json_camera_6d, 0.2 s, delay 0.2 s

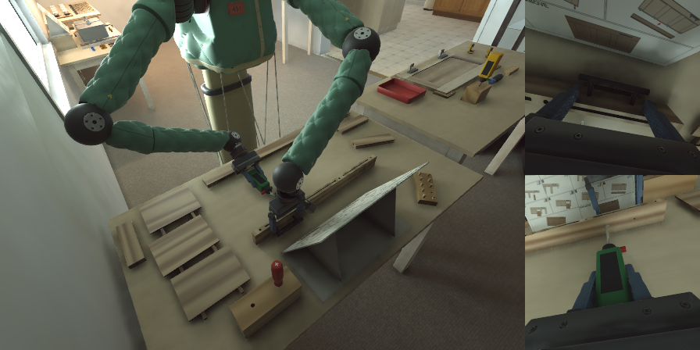R -14 25 1042, 56 79 -24, -80 45 -39, 42. L 82 152 889, 5 70 71, -80 45 -39, 104. Base. Camera 782, -7 -72 -69
{"right": {"position": [-0.014, 0.025, 1.042], "rotation": [0.199, -0.412, -0.889, -0.801, 0.454, -0.390], "gripper": 0.042}, "left": {"position": [0.082, 0.152, 0.889], "rotation": [0.598, 0.550, -0.583, -0.800, 0.453, -0.394], "gripper": 0.104}, "base": [0.000, 0.000, 0.000]}

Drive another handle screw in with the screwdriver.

{"right": {"position": [-0.014, 0.025, 1.042], "rotation": [0.198, -0.414, -0.888, -0.801, 0.454, -0.390], "gripper": 0.032}, "left": {"position": [0.068, 0.099, 0.880], "rotation": [0.587, 0.526, -0.615, -0.806, 0.447, -0.387], "gripper": 0.104}, "base": [0.000, 0.000, 0.000]}
